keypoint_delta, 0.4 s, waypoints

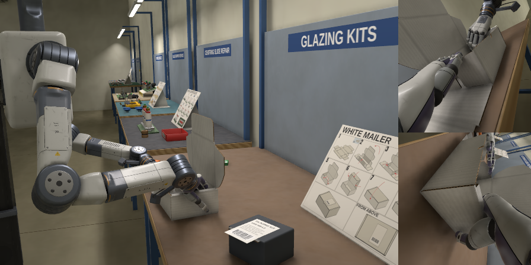R 0 450 1133, 54 81 24, -31 -7 95, 21, tips 15 30 125, 21 68 125, 4 64 126, -12 64 122, -27 66 109. L -139 474 1361, 34 80 -48, -65 58 50, 27, tips 49 -106 74, 27 -143 98, 4 -153 102, -17 -145 97, -40 -123 86. Base. Camera 480, -1 18 98, 100 3 0

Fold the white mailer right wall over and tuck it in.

R501501500499501506502502495t500508500i500500500m500502500r500499500l500496500 L502509499490506505497504500t501502503i500499498m500500500r497510510l500501501 B500500500
